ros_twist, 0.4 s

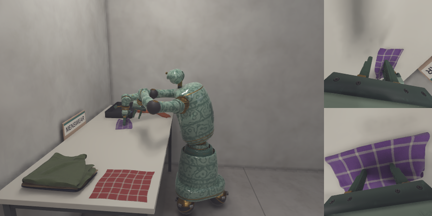R 639 116 794, 9 2 -100, 24 -97 0, 66. L 502 223 889, 34 -13 -93, 93 23 30, 33. Base. Camera 18 2002 1436, 15 -96 -25, -99 -15 0

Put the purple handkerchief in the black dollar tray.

right_twist: {linear: {x: 0.013, y: 0.003, z: 0.000}, angular: {x: 0.00, y: 0.00, z: 0.00}}
right_gripper: {position: 0.066}
left_twist: {linear: {x: 0.000, y: 0.000, z: 0.000}, angular: {x: 0.00, y: 0.00, z: 0.00}}
left_gripper: {position: 0.033}
cmd_vel: {linear: {x: 0.000, y: 0.000}, angular: {z: 0.000}}
